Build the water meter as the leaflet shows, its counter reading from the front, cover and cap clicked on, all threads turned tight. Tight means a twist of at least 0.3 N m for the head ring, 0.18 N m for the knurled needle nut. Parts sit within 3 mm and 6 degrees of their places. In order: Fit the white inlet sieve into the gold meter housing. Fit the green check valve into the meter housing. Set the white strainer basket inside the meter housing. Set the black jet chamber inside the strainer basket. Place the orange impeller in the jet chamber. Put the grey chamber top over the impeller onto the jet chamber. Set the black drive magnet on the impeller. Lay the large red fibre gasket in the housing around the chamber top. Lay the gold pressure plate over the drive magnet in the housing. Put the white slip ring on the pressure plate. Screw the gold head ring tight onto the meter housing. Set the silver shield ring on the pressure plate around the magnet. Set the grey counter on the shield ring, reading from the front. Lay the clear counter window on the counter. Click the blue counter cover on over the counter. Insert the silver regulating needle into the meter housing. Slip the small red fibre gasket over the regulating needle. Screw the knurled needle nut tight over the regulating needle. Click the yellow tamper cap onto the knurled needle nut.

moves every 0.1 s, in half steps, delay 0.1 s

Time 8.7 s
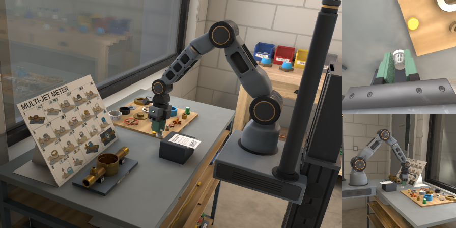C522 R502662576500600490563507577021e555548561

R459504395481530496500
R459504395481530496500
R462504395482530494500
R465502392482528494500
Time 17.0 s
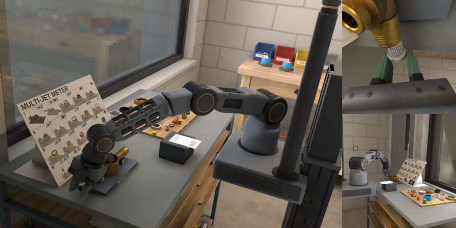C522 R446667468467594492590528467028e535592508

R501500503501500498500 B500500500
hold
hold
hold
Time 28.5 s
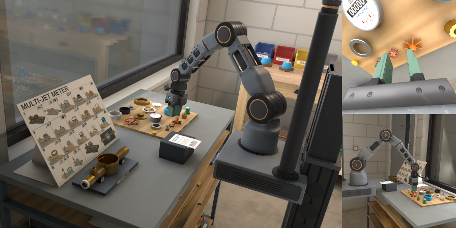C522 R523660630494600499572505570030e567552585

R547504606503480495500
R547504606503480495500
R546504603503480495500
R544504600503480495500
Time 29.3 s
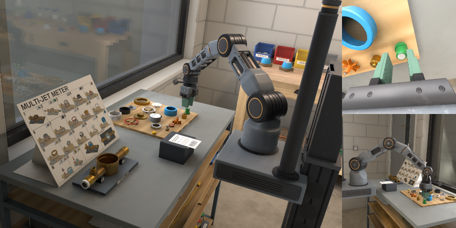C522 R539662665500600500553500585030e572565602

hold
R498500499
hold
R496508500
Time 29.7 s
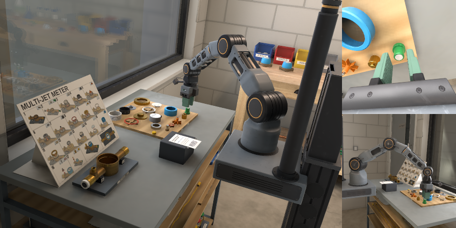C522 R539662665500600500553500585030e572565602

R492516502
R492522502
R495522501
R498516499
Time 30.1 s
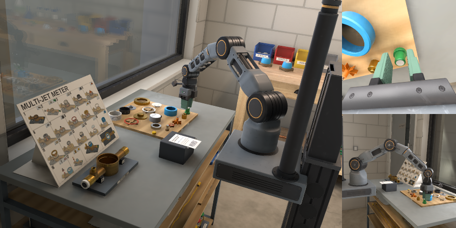C522 R538666666500600500553500585030e571568603

hold
hold
R500498500500500500489
hold
hold
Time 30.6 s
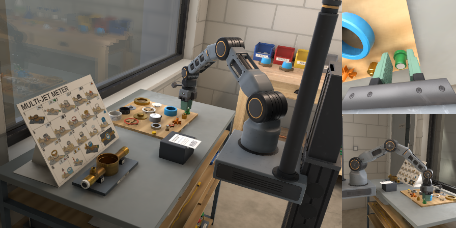C522 R537667666500600500553500585030e571569603

hold
hold
hold
R500484500
R500464500
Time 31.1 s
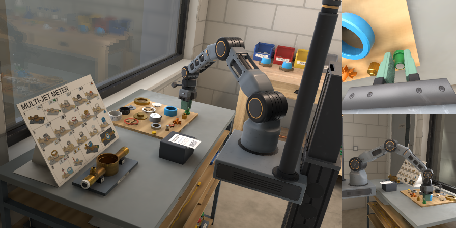C522 R538666666500600500553500585021e571568603

R499434497
R498414492501498498500
R487426474505490496500
R477456452507480492500
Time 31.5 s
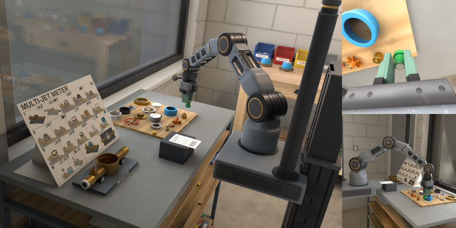C522 R537652665501600501552499585021e572559597

R468488433508470491500
R464506423509466489500
R462516418508466486500
R462518418508466486500
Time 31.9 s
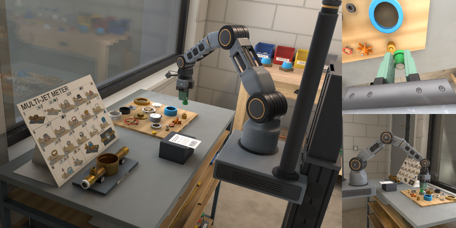C522 R530650650507599508532490594021e568553588

R462516418508466486500
R462516418506466485500
R459516419506466485500
R462516418505466484500
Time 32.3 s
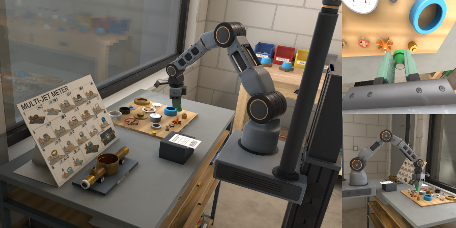C522 R521653632515598516505483598021e562550579

R462514418505466484500
R462516418503466483500
R462516418504468481500
R462516418504468481500
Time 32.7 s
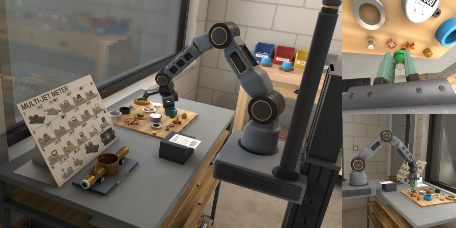C522 R513657615522595524478481596021e555551570

R461514420502468480500
R459516419502468480500
R461516420500468479500
R460514417500468479500
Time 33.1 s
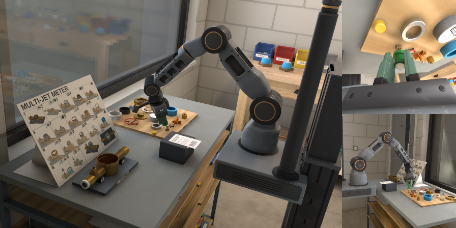C522 R505660597529590532454483587021e547555561

R462514418500470479500
R462516418500470477500
R463516421500472477500
R464516426499474478500
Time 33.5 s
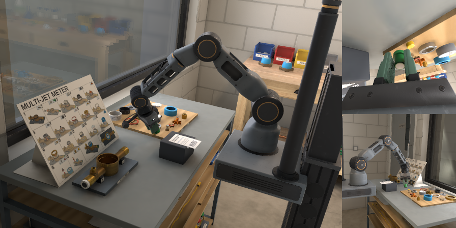C522 R496663580535585540433493574021e539563550

R476526449499482486500
R487536474497492494500
R491530488490498506500
R489518487481500517500
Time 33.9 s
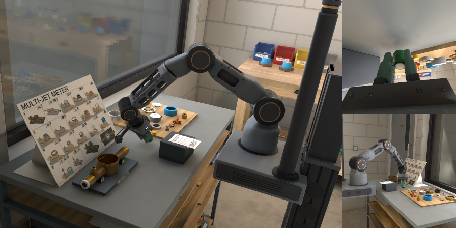C522 R492669570538582543425500566021e535569546

R487510486475500523500
R487512486472500525500
R487518486470500524500
R491520488473500523500
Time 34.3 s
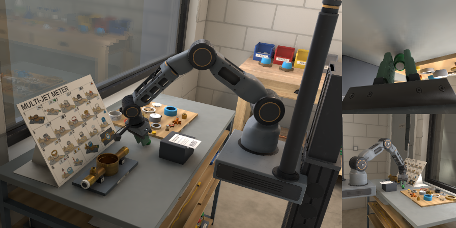C522 R489671567523593527425500566021e538564549

R493518492478500517500
R498514496486500513516
hold
hold
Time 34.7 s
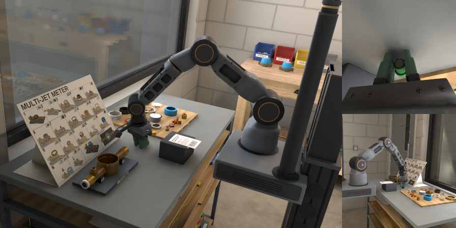C522 R487674565512598514425500566021e539562551

R500502500
hold
hold
hold
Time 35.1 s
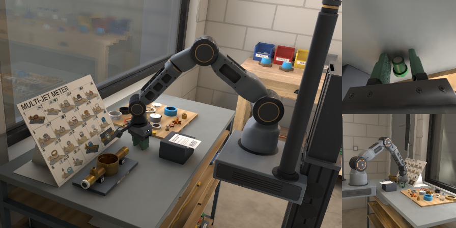C522 R487674565512598514425500566037e539563551

hold
hold
R508496509
R518494520
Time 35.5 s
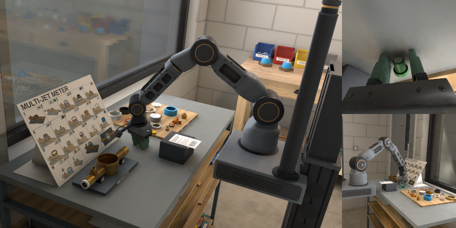C522 R488674566512598514425500566037e540562551

R524494526
R526496527
R521496524
R518498520498498499500
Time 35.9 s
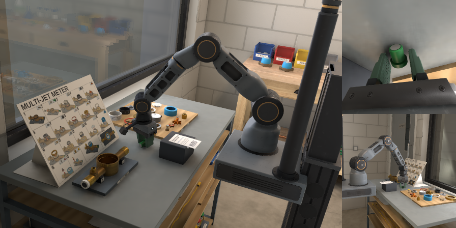C522 R493673571512598514425500566037e542559554

R510500511
R502500504500500500500
hold
R500500500500500500482
hold
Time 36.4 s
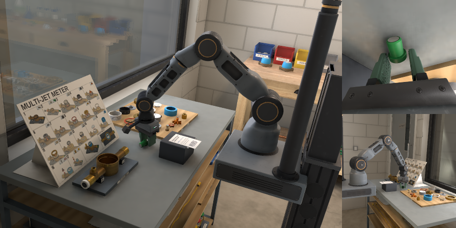C522 R494673573512598513424500565037e543559555

hold
hold
hold
hold
hold
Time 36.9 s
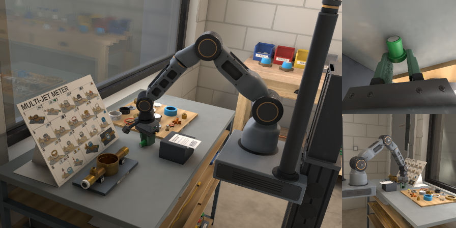C522 R494673573512598513424500566028e543559555

hold
R498492496
R493484492499496502500
R481482473494486503500
R471488455488478505500
R462488443487474506500
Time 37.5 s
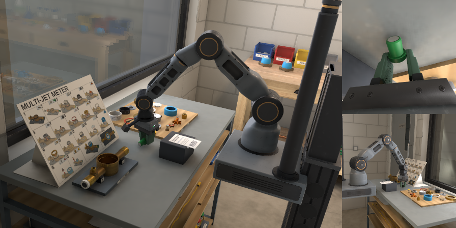C522 R490670567509599510419501559028e543558553

R459488439486472508500
R461488440486474508500
R464490447488476509500
R473492459492482507500
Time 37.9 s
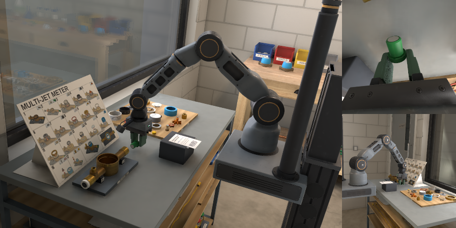C522 R483668556503600503410501544028e542558549

R485496475494488503500
R493498489496494502500
hold
hold
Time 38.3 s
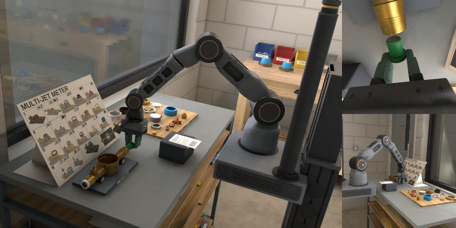C522 R480667552500600499407500536028e542558548

hold
R496504500500498500500
R492508498501496498500
R493508496
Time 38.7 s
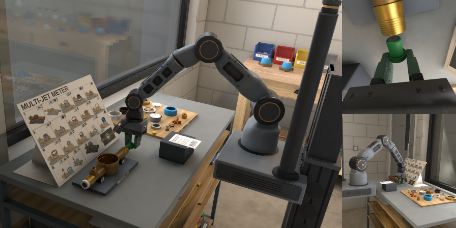C522 R479668551501600499406501535028e541559547

hold
hold
hold
R498500499
R499500495
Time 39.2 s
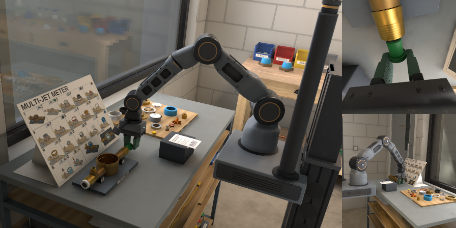C522 R478668551501600499406501535028e541560547

R496500491
R495500488
R495500488
R497500489
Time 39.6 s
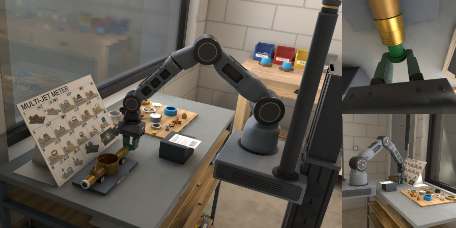C522 R478668549501600499406501535028e540560546

R496498491
R495498488
R495500488
R495500488
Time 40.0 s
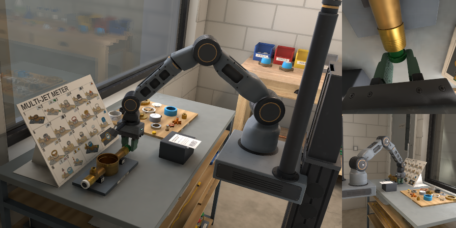C522 R477668546501600500406501535028e540561545

R496500491
R496500491
R497500489
hold
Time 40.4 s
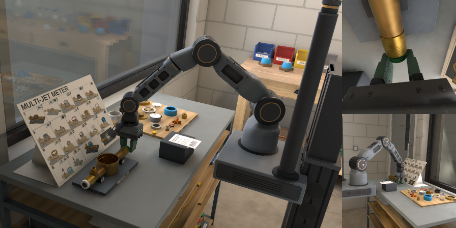C522 R476668544501600500406501535029e540561544

R499500497
hold
hold
R500500500
hold
hold
hold
R500500500500500500510
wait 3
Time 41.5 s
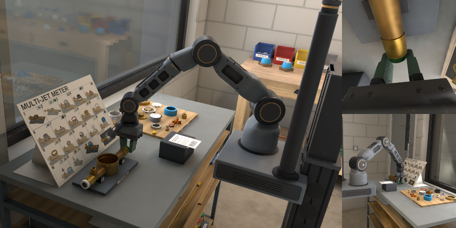C522 R476668544501600500406501535028e540561544

hold
hold
R501498503
R505490512
R506480525499502502500
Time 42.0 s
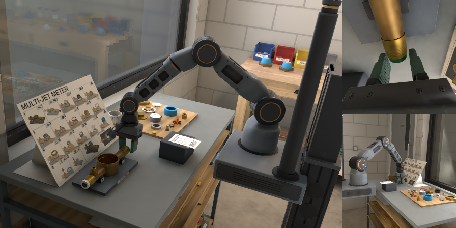C522 R476668545501600500406501535038e540561544

R502470540500510504500
R494470554501518505500
R485482565500528507500
R479496571499534509533
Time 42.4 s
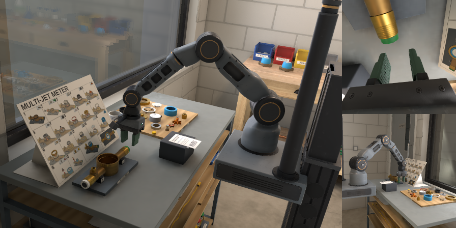C522 R476662554497600500410498543038e543558549

R478500573498534511500
R478500573498534511500
R477500575498536511500
R479500576497536510500
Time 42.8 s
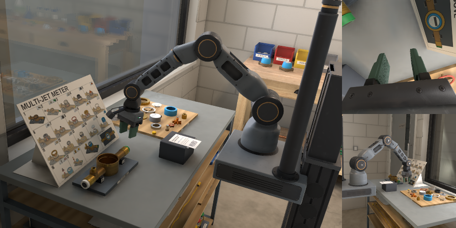C522 R471662570490599500425492565052e542560557

R480500574496534511500
R478500573496534511500
R478500573496534511500
R477500575496534511500
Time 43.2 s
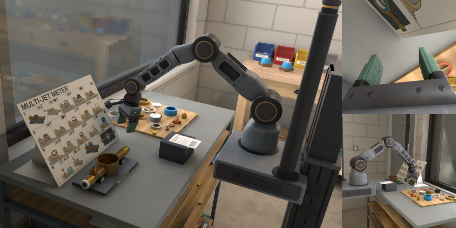C522 R467662585482598501445489583071e541564564

R479500576494534510500
R478500573494534510500
R478500573493534512500
R478498573491534511500
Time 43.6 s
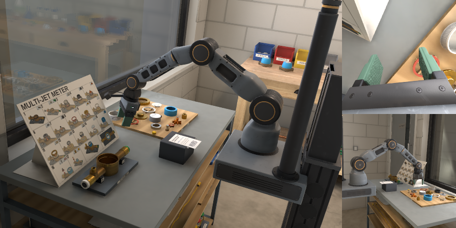C522 R462662601475597502468490594071e541569572

R479498576491534511500
R480500574491534511500
R480500570491532511500
R482500563491528511500
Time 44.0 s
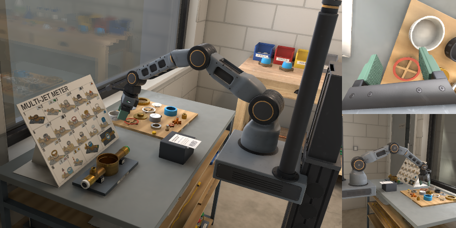C522 R458662617468595503493495600071e540577579

R486500548493520508500
R492500530495512504500
R496498511
hold
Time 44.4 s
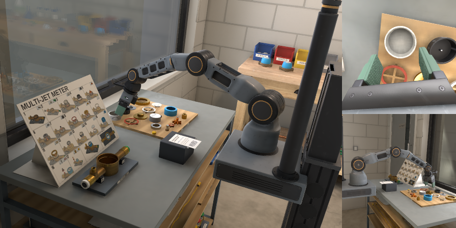C522 R456662626464593502507500600071e540582583

hold
hold
R486502501
R468504502
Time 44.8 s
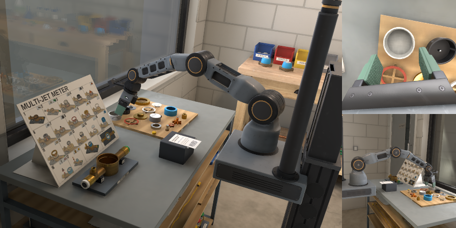C522 R455662626463593503507500600071e540584583

R458514505500502500500
R458520505
R474526501
R489528498
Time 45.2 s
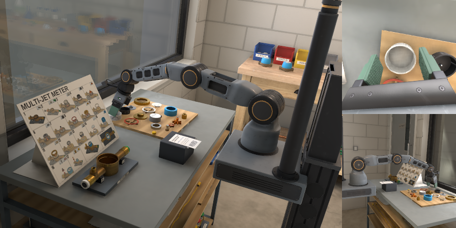C522 R447666627464593503508500600071e536599583

R499518502
hold
hold
R500498500500500500486
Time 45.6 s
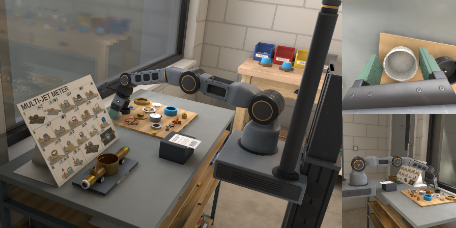C522 R447668627463593503508500600071e536601583

hold
hold
hold
hold
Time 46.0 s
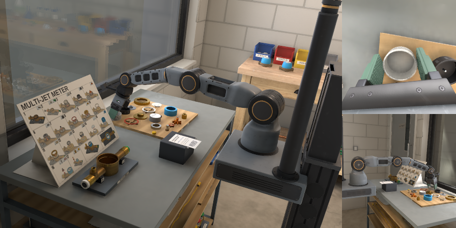C522 R447668627464593503508500600062e536602583

hold
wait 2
R501482498
R503468495
R514470476500504500500
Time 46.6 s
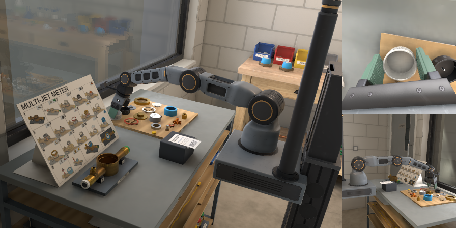C522 R447665627463593503508500600062e536598583

R526484455500510500500
R536488442501512498500
R546494429501516498500
R555502414499518497500
